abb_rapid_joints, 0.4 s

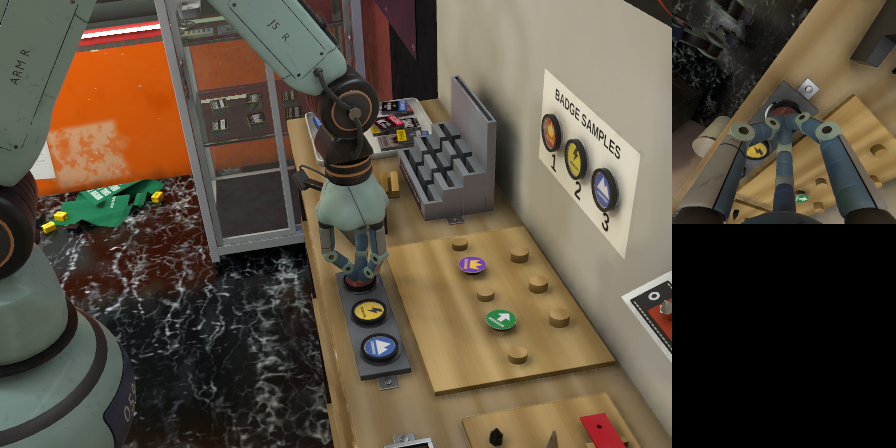R joints -9 19 120 -2 33 0, 394 68 34, 1 0 -100, 98 20 1, 0, tips 0 -6 147, 7 5 147, -6 5 147. Torso joints 271. Base. Camera 315 -736 629, 6 84 -54, 99 -12 -9
MoveAbsJ [-9.4,19.0,119.6,-2.5,33.0,0.0], vmax, fine, tool0;
g_MoveTo 0.0;
Set_thumb [0.0,-5.7,147.2];
Set_index [7.3,4.8,147.0];
Set_middle [-6.2,4.6,147.2];
Set_torso [271.0];
Set_base [0.0,0.0,0.0];

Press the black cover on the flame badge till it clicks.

MoveAbsJ [-9.3,19.8,119.6,-2.3,32.4,-0.2], vmax, fine, tool0;
g_MoveTo 0.6;
Set_thumb [0.0,-2.1,145.7];
Set_index [2.5,1.9,144.6];
Set_middle [-1.3,0.4,145.1];
Set_torso [270.1];
